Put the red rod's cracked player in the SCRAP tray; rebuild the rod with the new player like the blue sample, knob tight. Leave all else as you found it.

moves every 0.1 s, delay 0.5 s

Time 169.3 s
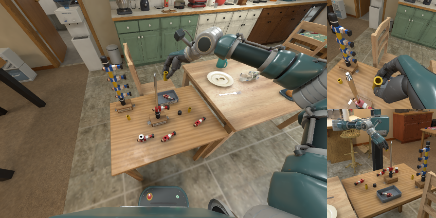C552 R503570366456589485467499595012t515531625i525559627m506557625r490541559l478540554e596539296 E500551

R490510491
R496511496
hold
hold
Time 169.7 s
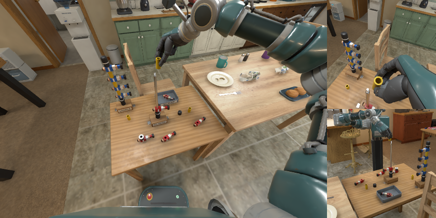C552 R496555360456589487470500595012t514531625i525559627m506557625r490541559l478540554e592531297 E500551

hold
R499500499
hold
R500502500501500499500
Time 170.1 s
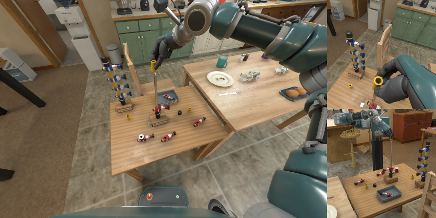C552 R492557356456589486470500595012t514531625i525559627m506557625r490541559l478540554e591530297 E500551

R501503500502500497500
R500505499502500497500
R499505499501500498500
R499506499
R499505499
R499505498
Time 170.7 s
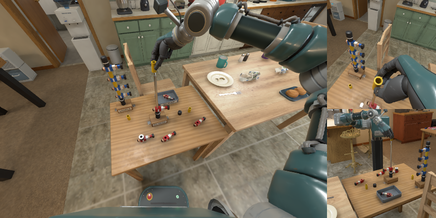C552 R493558357458590488470499595012t514531625i525559627m506557625r490541559l478540554e591530297 E500551

R499505498
R499504499
hold
hold
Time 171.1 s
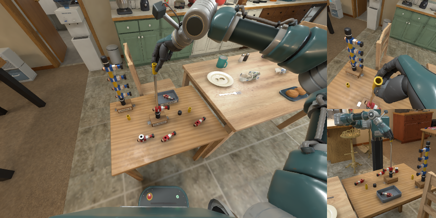C552 R493560357459590488470499595012t514531625i525559627m506557625r490541559l478540554e591530297 E500551

hold
R499506498e501500499
R499514498t503508498i498492497m501499500
R499525499
